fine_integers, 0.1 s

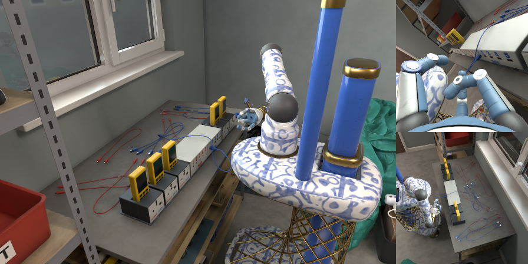R 295 -179 901, 46 88 -5, 21 -17 -96, 34, tips 0 -37 142, -18 -10 95, -15 9 147. Base. Camera -118 975 1501, 43 -77 -47, -88 -47 -4
29502,-17892,90051,-16465,1772,-5746,3428,0,-3732,14152,-1784,-1008,9544,-1508,910,14687,0,0,0

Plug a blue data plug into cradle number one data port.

31271,-17240,90396,-17203,1820,-6044,3437,0,-3823,14214,-1774,-1002,9545,-1566,853,14620,5,-11,-2
